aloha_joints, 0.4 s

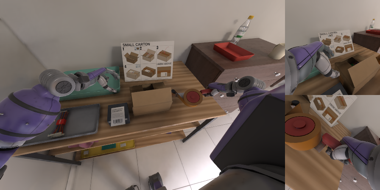R joints 7 42 42 86 61 -69 -32, 352 -582 74, 0 -1 -100, 100 -5 0, 0, tips 43 67 104, 19 37 84, 4 33 72, -9 29 68. L joints 70 33 -50 108 58 -52 41, 517 -34 238, -6 -58 -81, -90 39 -21, 60, tips 15 -9 125, 24 -85 125, 6 -85 125, -10 -40 66. Torso joints 463. Base. Head -22 50. Camera 143 -29 566, 60 -24 -77, -37 -93 0
[1.216, 0.582, -0.876, 1.881, 1.008, -0.908, 0.722, 0.63, 0.015, -0.009, 0.125, 0.024, -0.085, 0.125, 0.006, -0.085, 0.125, -0.010, -0.040, 0.066, 0.118, 0.740, 0.732, 1.508, 1.062, -1.202, -0.564, 0.00, 0.043, 0.067, 0.104, 0.019, 0.037, 0.084, 0.004, 0.033, 0.072, -0.009, 0.029, 0.068, 0.463, 0.000, 0.000, 0.000, -0.384, 0.873]

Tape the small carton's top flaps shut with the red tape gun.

[1.215, 0.583, -0.875, 1.882, 1.007, -0.908, 0.722, 0.62, 0.015, -0.009, 0.125, 0.024, -0.085, 0.125, 0.006, -0.085, 0.125, -0.010, -0.040, 0.066, 0.103, 0.817, 0.806, 1.566, 1.114, -1.315, -0.493, 0.00, 0.042, 0.071, 0.102, 0.019, 0.034, 0.081, 0.004, 0.034, 0.069, -0.009, 0.030, 0.065, 0.463, 0.000, 0.000, 0.000, -0.384, 0.872]
